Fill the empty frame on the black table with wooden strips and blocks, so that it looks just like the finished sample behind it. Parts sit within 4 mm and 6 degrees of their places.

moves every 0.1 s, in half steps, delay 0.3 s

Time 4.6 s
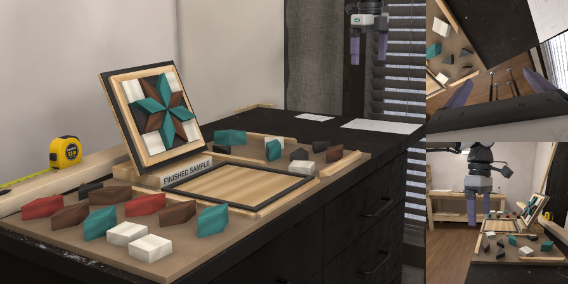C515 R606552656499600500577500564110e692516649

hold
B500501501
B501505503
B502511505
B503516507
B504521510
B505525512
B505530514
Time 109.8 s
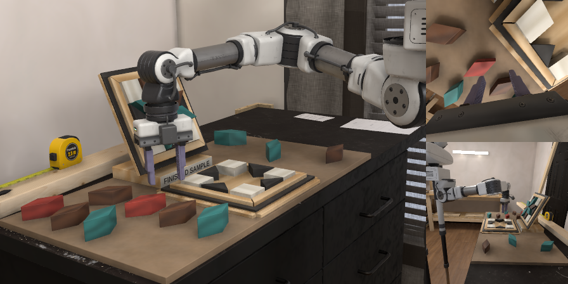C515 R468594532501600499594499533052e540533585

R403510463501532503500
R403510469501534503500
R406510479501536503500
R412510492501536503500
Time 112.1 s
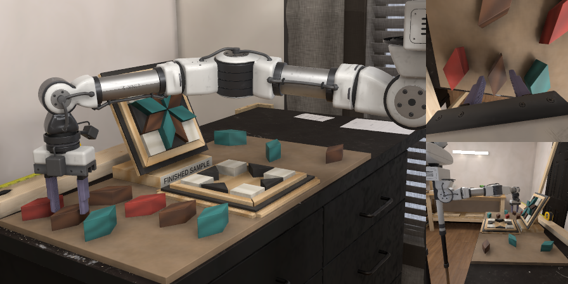C515 R426604521500600500597500477052e511543550

hold
R505490498500502500492
R515470493500508500500
R536452494500520500500
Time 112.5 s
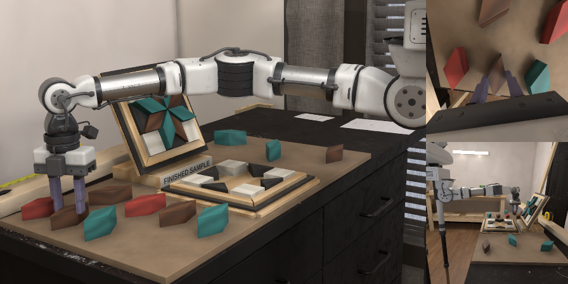C515 R426604521500600500597500477037e511543550

R563442503500532500500
R581444518498536499500
R592456533499536497500
R596470547499536497500
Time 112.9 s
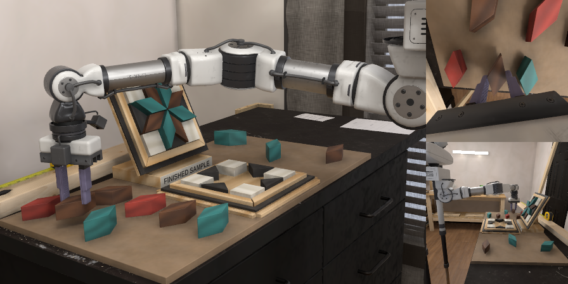C515 R433595520499600500593501463037e516536557

R596480558499536497500
R593488565499534497500
R590496568499530497500
R587502571501530498500
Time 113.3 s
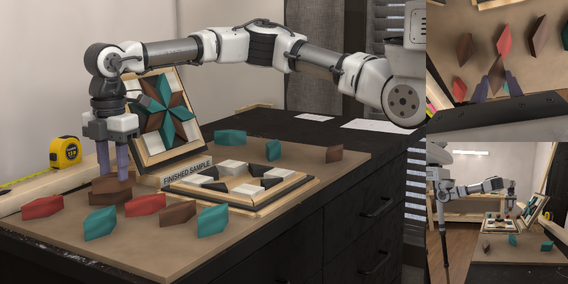C515 R453588530499600500580500440037e531528575

R588506574501530498500
R586508575498532499500
R583512576498532499500
R581516576501534498500
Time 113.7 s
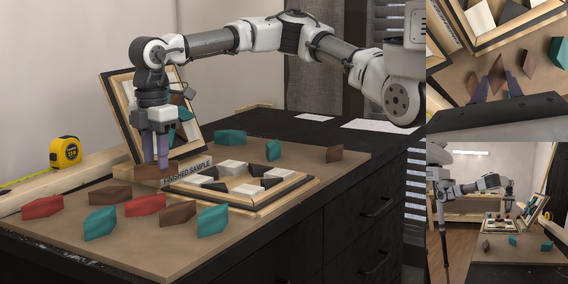C515 R473588545500600500564500424037e550525589

R577516574501536498500
R568516567500538500500
R555518554500538500500
R538514537501534498500
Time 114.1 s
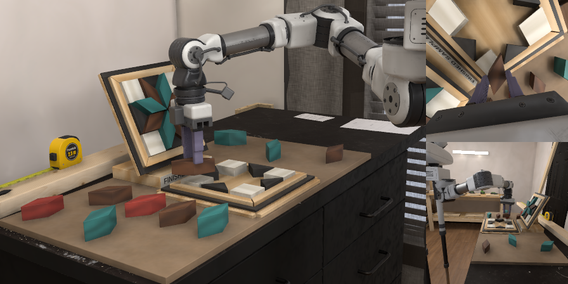C515 R490591561500600500543500410037e572524598

R519508519501526498500
R507504509500516500500
R501502503
R500500500500502500500
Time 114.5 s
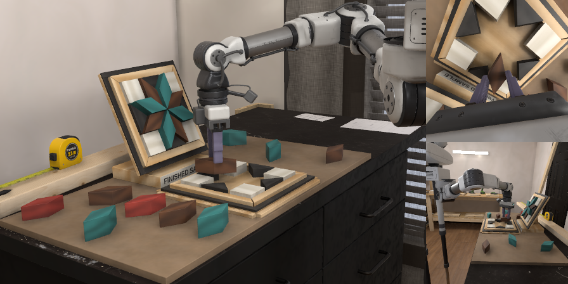C515 R499594569500600500519500402037e583523600

hold
R500500500
R500504500
R500512500
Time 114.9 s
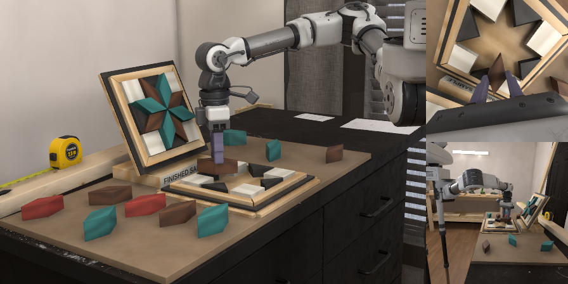C515 R499594570500600500516500401037e583523600

R498520499
R496528501
R496528501
R500520500
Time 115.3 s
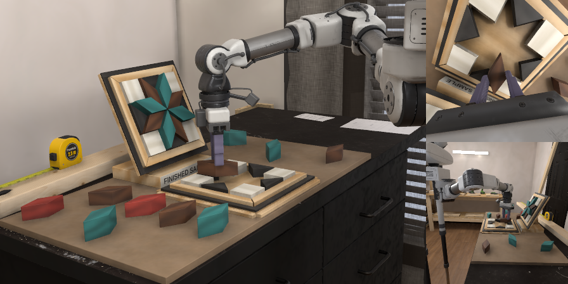C515 R499597570500600500516500401037e583524600

R500510500
hold
R500502500500502500500
hold
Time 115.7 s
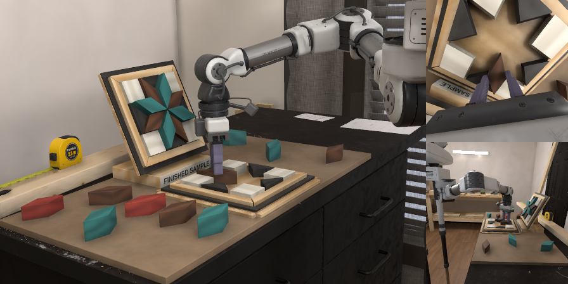C515 R499601570500600500516500401037e582526600

hold
R500502500500500500515
hold
hold
hold
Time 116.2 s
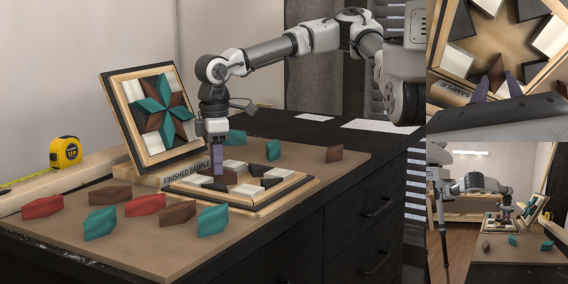C515 R499601570500600500515500401037e582526600

hold
hold
R498492495500498500500
R493478485500494500500
R484472460500490500500
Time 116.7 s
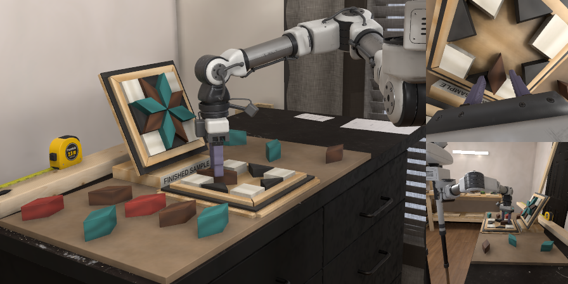C515 R499601570500600500515500401052e582526600

R472478429502490501500
R465488409500490500500
R462494404500490500500
R464498404500490500500
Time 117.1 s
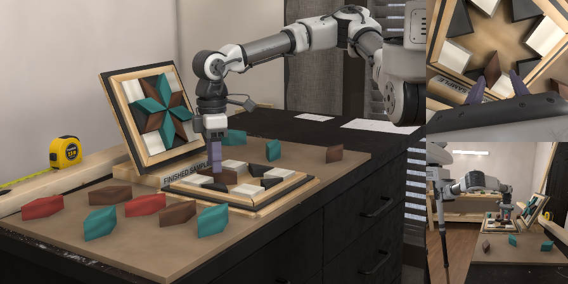C515 R496597564500600500520500402052e576524599

R464500404500490500500
R462502404500490500500
R462506404500490500500
R468508416500490500500
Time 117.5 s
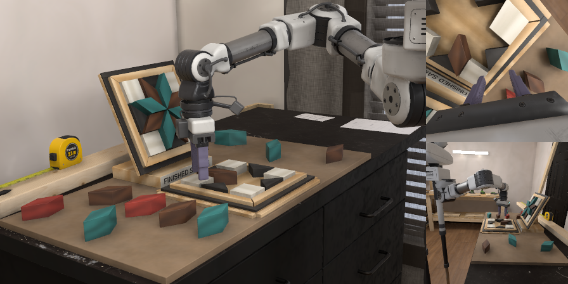C515 R488596543500600500527500404052e558523593

R477510439499488502500
R486508463499490502500
hold
R499500497
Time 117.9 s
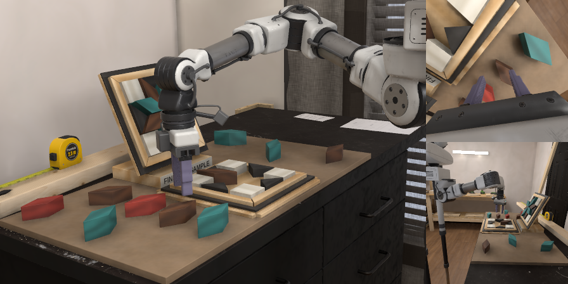C515 R481597524500600501535500406052e543524584

hold
hold
R502516501
R503530499
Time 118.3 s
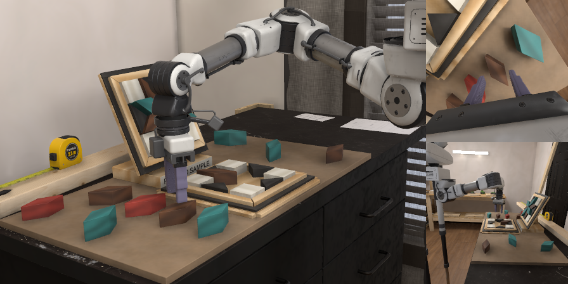C515 R479598521500600500538501407052e542524583

R503532499500498500500
R500524500
R500514500
hold
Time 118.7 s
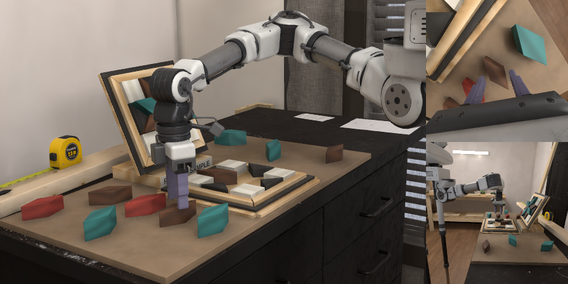C515 R480603520500600500538500408052e541526584

hold
hold
R500498500500500500480
hold
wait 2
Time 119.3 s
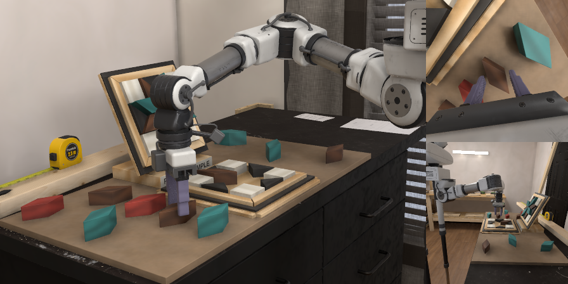C515 R480604520500600500538501408052e541527584

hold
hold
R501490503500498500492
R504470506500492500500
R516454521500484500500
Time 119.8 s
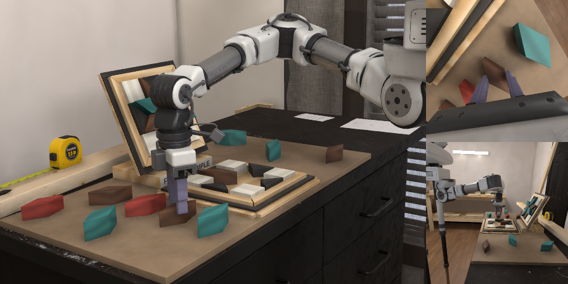C515 R480604520500600500538500408037e541527584

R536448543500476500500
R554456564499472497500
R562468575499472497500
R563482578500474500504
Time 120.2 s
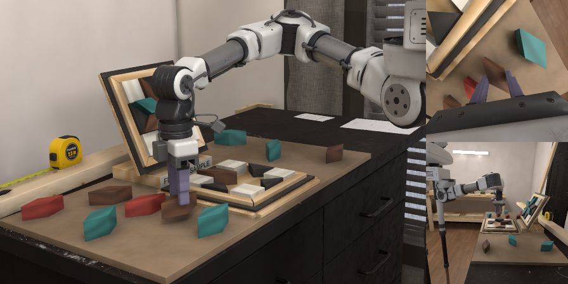C515 R482597524499600501546501411038e548523587

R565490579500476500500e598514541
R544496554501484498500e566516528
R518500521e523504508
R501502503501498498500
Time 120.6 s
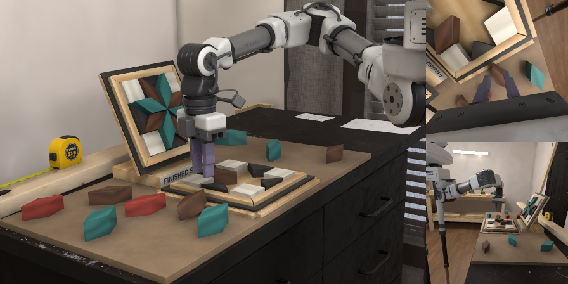C515 R496591540499600500563501423030e569523597

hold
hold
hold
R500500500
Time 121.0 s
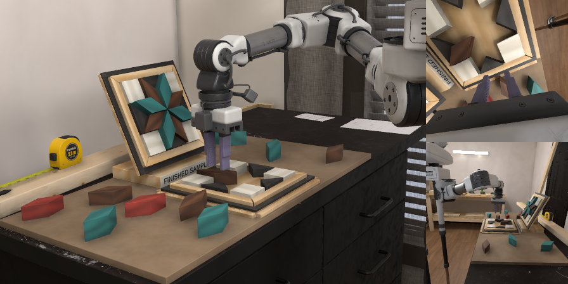C515 R500591545500600500568500426032e572524598

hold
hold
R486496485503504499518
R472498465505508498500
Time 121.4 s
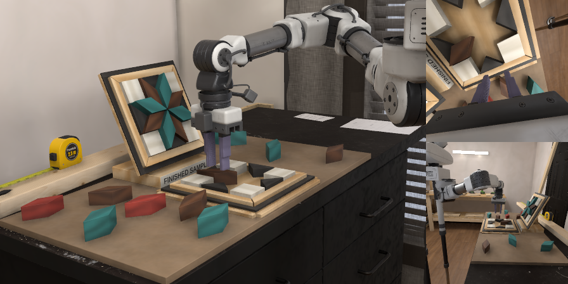C515 R500591545500600500568500426032e572524598

R454510443506510496500
R446522432508512496500
R453526441508512496500
R468522459507510498500
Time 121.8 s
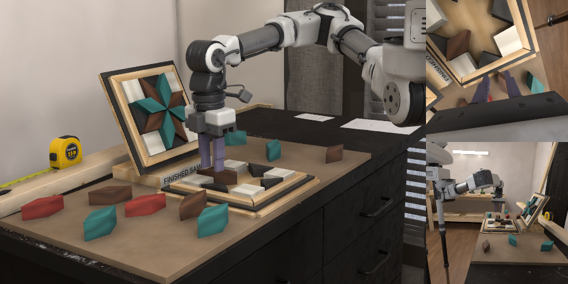C515 R494591538502600503564501423032e561522594

R484514479
hold
R500500500500500500500
hold
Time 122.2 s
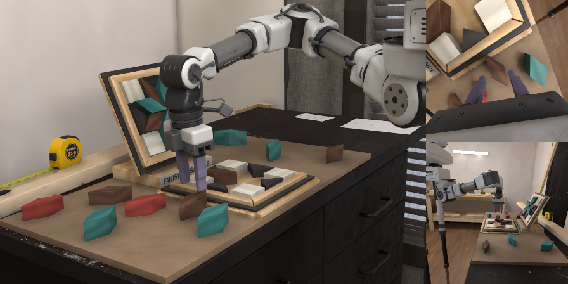C515 R487596528505600508558503419050e547522586

R500502500
R502518501
R502534501
R502534501
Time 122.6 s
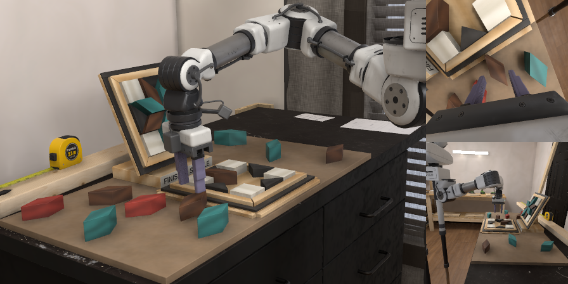C515 R487596528505600508558503419050e547522586

R501526503
R501514503
hold
hold
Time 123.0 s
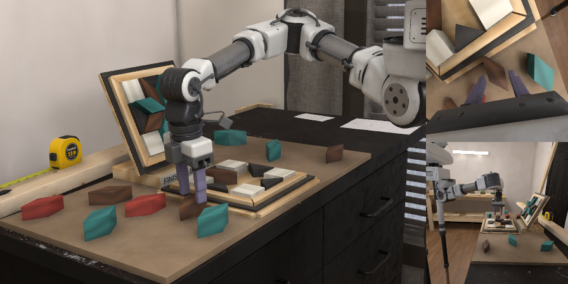C515 R487602529505600508558503419050e546525587

hold
R500500500500500500482
hold
hold
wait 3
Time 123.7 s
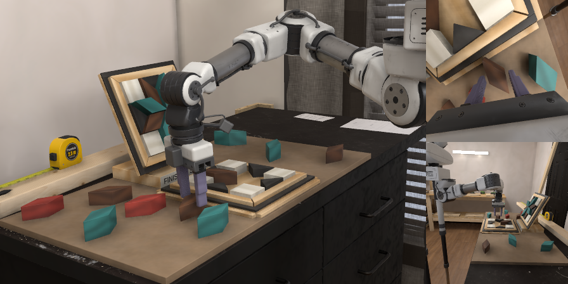C515 R487603529505600507558503419047e546526587

R498492499500500500492
R498480499
R500468500
R500458500
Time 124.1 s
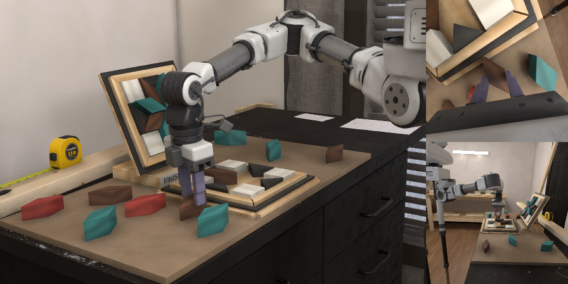C515 R487602529505600507558503419037e546525587

R500464500
hold
hold
R500500500
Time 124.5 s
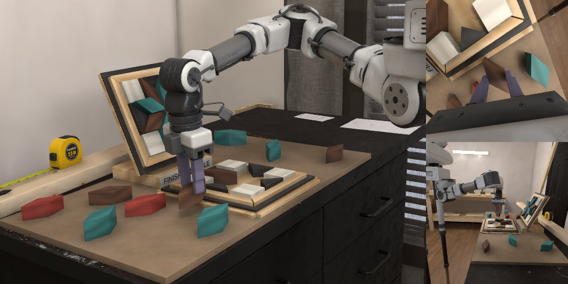C515 R487595529504600507558503419037e547522586

hold
R507496509500496500500
R519490524496488501500
R535486544493482502500
R555486566493480502500
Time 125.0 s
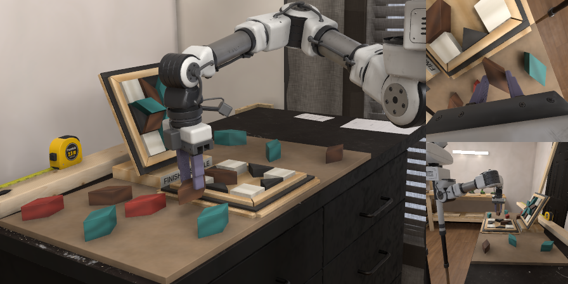C515 R487594529505600507559503419037e548521587

R567490581496478501500
R571492587496478501500
R560498575496478501500
R544504554495480502500
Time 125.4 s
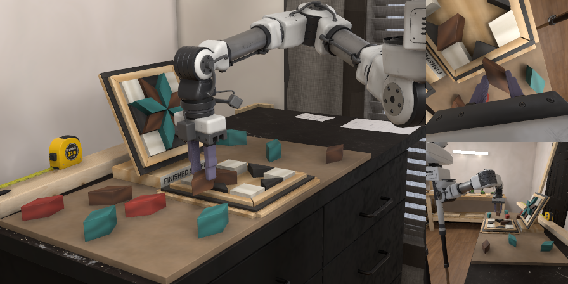C515 R496592540502600504569501428037e567522596

R525504530496484501500
R510502512
R501500503500498500500
hold
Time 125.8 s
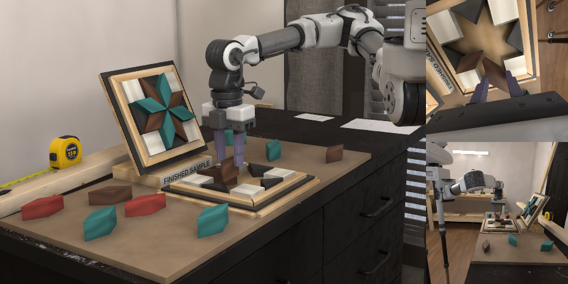C515 R508592554500600501579500439037e585526601

hold
R500510500
R500522500499500502500
R500526500
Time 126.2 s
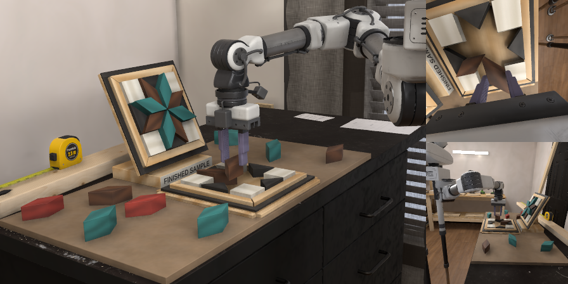C515 R509592555500600500581500441037e585526601

R500526500
R499528497
R498530495
R498524495
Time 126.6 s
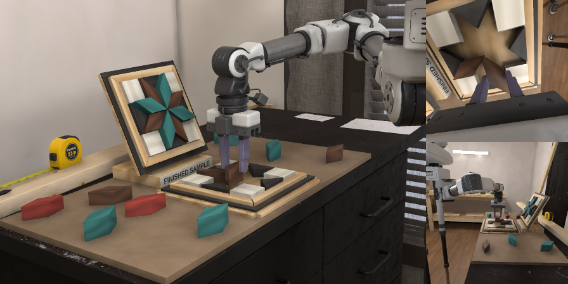C515 R509597555499600500581500441037e585529602

R501516498
hold
hold
hold
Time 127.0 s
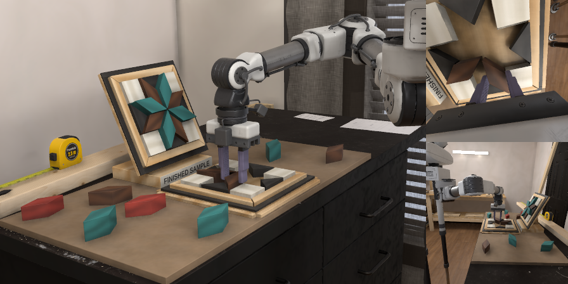C515 R508602554499600500581500441037e584531602

R500502500500500500515
hold
hold
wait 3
R494490498
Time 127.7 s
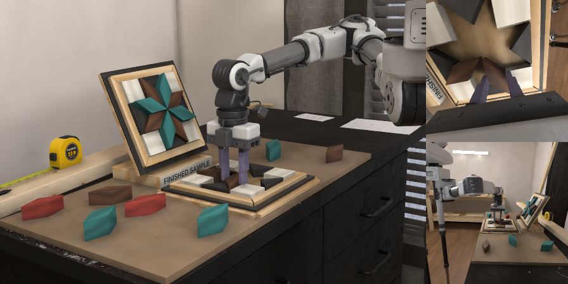C515 R508602554499600500581501441041e584531602

R484476498500504500500
R458472498500506500500
R423480496500506500500
R396488493500506500500
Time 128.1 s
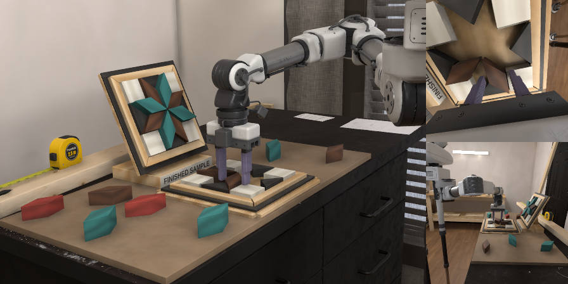C515 R508601554499600500581500441052e583530602

R390492493500508500500
R390492493502506501500
R390494493502506501500
R388496492
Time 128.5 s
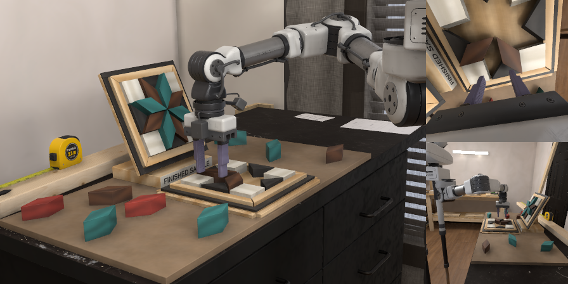C515 R490597553500600500578500437052e565530597

R388498492500504500500
R390500493501506503500
R390504493501508503500
R403508493501508503500
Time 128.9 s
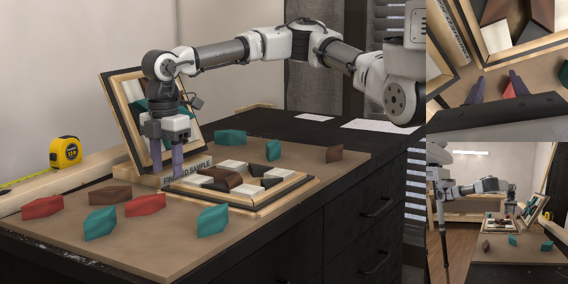C515 R463595552501600500575499434052e545532588

R427514495502508501500
R456514497
R481506500499502502500
hold
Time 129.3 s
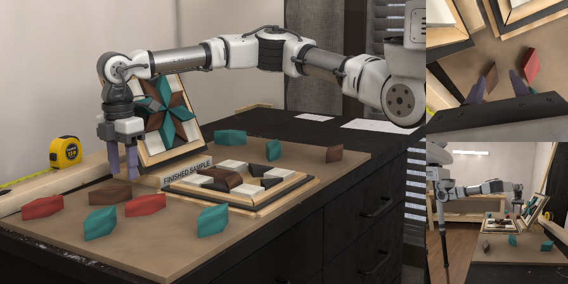C515 R445596550500600500571500430052e529536576

hold
hold
R500516500
R500530500
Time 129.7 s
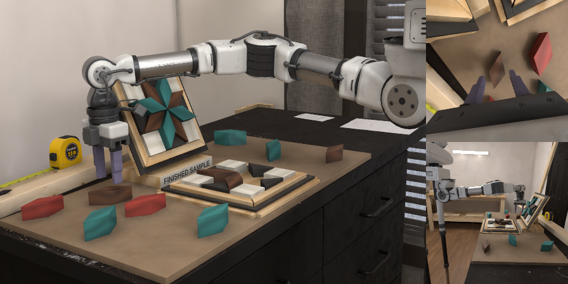C515 R441598550500600500570500429052e527536574

R500534500
R500526500
R500514500
hold
